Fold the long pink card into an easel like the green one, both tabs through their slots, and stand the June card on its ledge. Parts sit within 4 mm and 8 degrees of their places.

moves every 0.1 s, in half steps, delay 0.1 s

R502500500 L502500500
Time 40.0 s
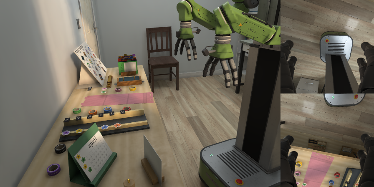C524 R554570530500600500533500405126t518426647i518574647m482574647r482426647e622535555 L574578451500600500467500594126t518574647i518426647m482426647r482574647e647539459

R502494500 L502494500
R502480500e500480500 L502480500e500480500
R500464500e500466500 L500464500e500466500
R502460502e500462500 L500460500e500460500
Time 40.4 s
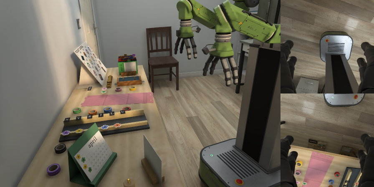C524 R554566530500600500533500405126t518426647i518574647m482574647r482426647e622531555 L574574451500600500467500594126t518574647i518426647m482426647r482574647e647535459

R502470502e500470500 L502470502e500470500
L502486502
hold
hold
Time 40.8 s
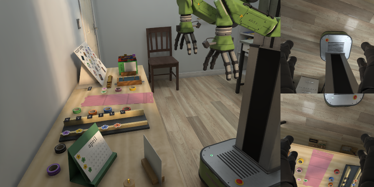C524 R554562530500600500533500405126t518426647i518574647m482574647r482426647e622527555 L574571451500600500467500594126t518574647i518426647m482426647r482574647e647532459

hold
hold
R510504496502492502500t500503500i500497500m500497500r500503500 L500500504500492500500
R518510492502484504500t500509500i500491500m500491500r500509500 L496502508500484500500
R526518490504474504500t500512500i500488500m500488500r500512500 L492506514500474500500
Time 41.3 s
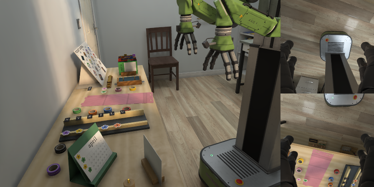C524 R555563530499600501536501407126t518428647i518572647m482572647r482428647e623528556 L574571452500600500464500593126t518574647i518426647m482426647r482574647e646532459

R532524488504468506500t500510500i500489500m500489500r500511500 L488508518500468500500
R536528486504464506500t500508500i500489500m500489500r500511500 L488508520500464500500
R538528486506464506500t500506500i500489500m500489500r500511500e516514514 L488508520500462502500e490506500
R538528486506464506500t500505500i500489500m500489500r500511500 L488508520500462502500
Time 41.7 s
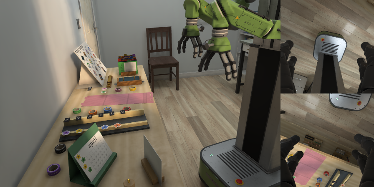C524 R561568527495600503556505417101t518441647i518558647m482558647r482442647e628533560 L571573455500600500444500583126t518574647i518426647m482426647r482574647e644534459

R538528486504462508500t500506500i500489500m500489500r500511500e516512520 L488508522500462500500e492500500
R536528486504462508500t500507500i500489500m500489500r500511500 L488508522500464500500
R536528486504464506500t500508500i500489500m500489500r500511500 L488508520500464500500e490496502
R536528484504464506500t500508500i500489500m500489500r500511500 L488508520500462500500
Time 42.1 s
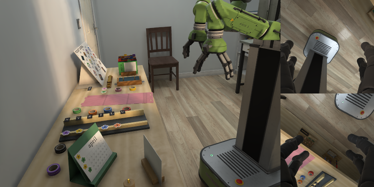C524 R568574524488599505575512436080t518449647i518545647m482545647r482455647e633537568 L569574460500600500424500565126t518574647i518426647m482426647r482574647e642535459

R536528484506464506500t500509500i500488500m500488500r500512500e504504522 L486506520500462502500e490500502
R538528486506464506500t500509500i500488500m500488500r500512500 L486508520500464502500
R538528486504464508500t500509500i500488500m500488500r500512500 L488508520500464500500
R536526486504462508500t500511500i500487500m500487500r500513500 L488508520500462500500
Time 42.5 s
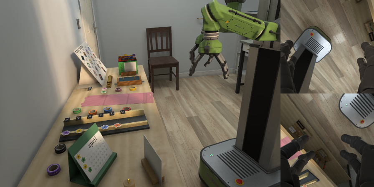C524 R576580521483598506589518458056t518459647i518531647m482531647r482469647e633538577 L566576464500600500409500542126t518574647i518426647m482426647r482574647e639536459

R534528484504464508500t500512499i500487499m500487499r500513499 L488508520500462500500
R534530484504464508500t500513499i500494499m500494499r500506499e488502524 L488508518502464502500e488508502
R534532480502464510500t500513500i500495500m500495500r500505500 L488508520502464502500
R534534478502464512500t500511500 L488508520500464500500
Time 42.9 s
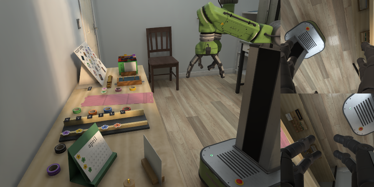C524 R581585518476597504595524480032t518472646i518519647m482519647r482481647e630539583 L563578468500600500402500520126t518574647i518426647m482426647r482574647e637537460

R532536476500466516500t500506498i500486496m500486496r500514496 L488508520500462500500
R530536476500466516500t500501500i500499500m500499500r500501500 L486508518500464500500
R528536476500468514500t500505499i500493498m500493498r500507498 L488508518500464500500
R522530480498474512500t500514495i500485493m500485493r500515493 L490506516500470500500
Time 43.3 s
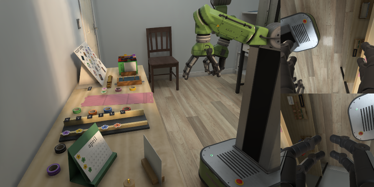C524 R587592513466594498594534504014t518482645i518511645m482511645r482489645e620541590 L561580472500600500400500493126t518574647i518426647m482426647r482574647e633539461

R518522484498480510500t500501501i500504501m500504501r500496501 L494506512500478502500
R512512492
R506504496500496502500 L500500500502496500500
L502498500
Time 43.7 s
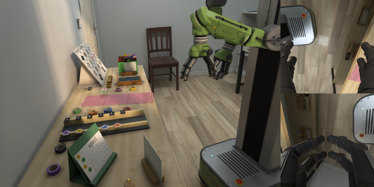C524 R591597509460591492590541517013t518484646i518513646m482514646r482486646e613542591 L559581474500600500403500477126t518574647i518426647m482426647r482574647e631541462

L502498500500500500500
hold
hold
B505498497
